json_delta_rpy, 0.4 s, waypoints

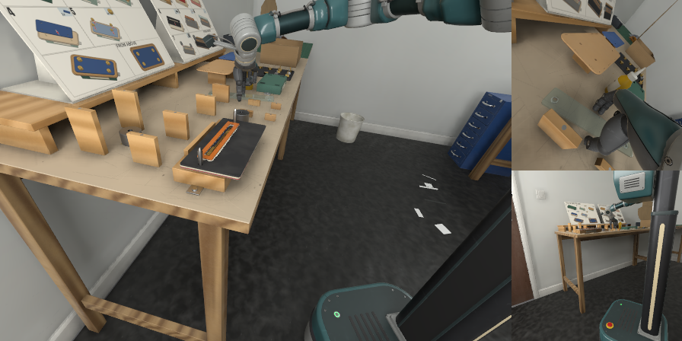R 410 -624 815, -1 -2 -100, -21 -98 3, 52, tips 15 14 124, 24 80 125, 6 80 125, -10 40 66, -22 39 59. Base. Camera 533 197 1075, -20 -80 -57, -98 19 8

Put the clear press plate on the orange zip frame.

{"arm": {"position": {"x": 0.1, "y": 0.2, "z": -0.6}, "rotation": {"roll": -0.1, "pitch": 0.0, "yaw": 0.0}, "grip": 0.36, "thumb": {"thumb_x": -0.1, "thumb_y": 5.6, "thumb_z": 0.2}, "index": {"index_x": 0.1, "index_y": -6.3, "index_z": 0.1}, "middle": {"middle_x": 0.0, "middle_y": -5.8, "middle_z": 0.1}, "ring": {"ring_x": 0.0, "ring_y": 0.0, "ring_z": 0.1}, "little": {"little_x": 0.2, "little_y": 0.1, "little_z": 0.0}}}
